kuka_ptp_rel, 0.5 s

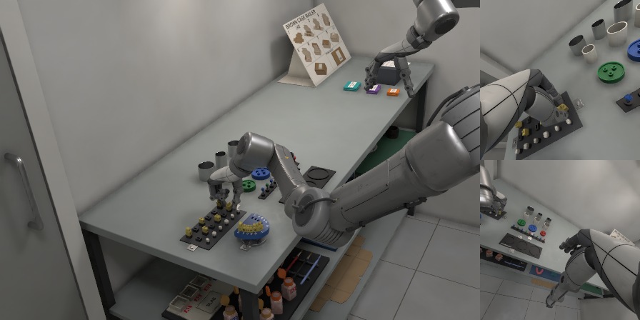R joints 57 77 -45 129 -119 80 -115, 515 -249 308, 0 0 -100, 100 0 0, 104, tips 9 -10 133, 25 112 135, 7 113 135, -11 113 131. L joints 43 10 -35 60 3 -65 55, 785 125 30, 0 0 -100, -98 -22 0, 7, tips 16 -34 135, 17 -67 136, 7 -47 80, -11 -43 71. Torso joints 860. Base. Camera -137 938 843, 64 -60 -48, -72 -69 -8

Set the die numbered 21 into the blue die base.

L: PTP_REL {A1 0.03, A2 -0.07, A3 -0.02, A4 -0.27, A5 -0.03, A6 0.21, A7 0.04}
L: GRIP(0.0)
L: SET_thumb({thumb_x 0.5, thumb_y -7.1, thumb_z 0.0})
L: SET_index({index_x 0.2, index_y 7.7, index_z 0.1})
